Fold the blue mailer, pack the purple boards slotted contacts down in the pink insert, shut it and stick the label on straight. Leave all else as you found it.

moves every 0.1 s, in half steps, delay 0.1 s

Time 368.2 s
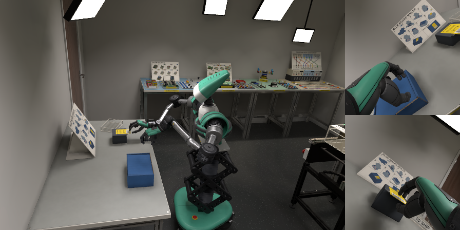C523 R436727692423561484440421487022t515529624i524565626m506565625r490540566l478539560e524689776 L475704608479598498598521508042t515482624i524425625m506425625r490460566l478461560e562681547

R493500498
hold
hold
Rt500502500i500497500m500497500
Rt500504500i500495500m500495500
Rt500504500m500495500
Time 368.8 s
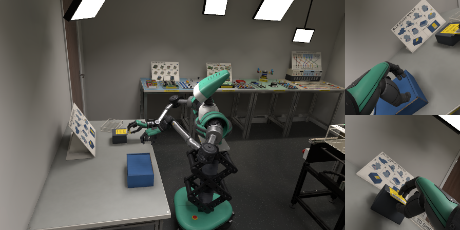C523 R434727691423562484440421487021t515529624i523565625m506565625r490540566l478539560e523689774 L475704608479598498598521508042t515482624i524425625m506425625r490460566l478461560e562681547

Rt500504500i500495500m500495500
Rt500503500i500495500m500495500
Rt500503500i500495500m500495500
Rt500503500i500495500m500495500
Rt500504500i500495500m500495500
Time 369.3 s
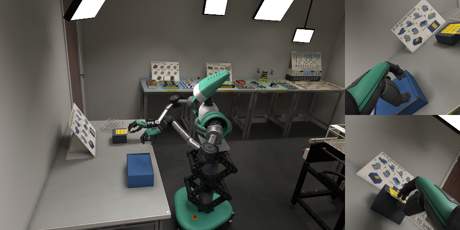C523 R434727691423562484440421487006t515535624i524556626m506556626r490540566l478539560e523689774 L475704608479598498598521508042t515482624i524425625m506425625r490460566l478461560e562681547

Rt500504500i500495500m500495500
Rt500502500
Rt500505498i499498499m500497498r500500499l501500499
Rt501511496i499496498m499495497r500500497l501500497
Rt501515494i498495497m499493495
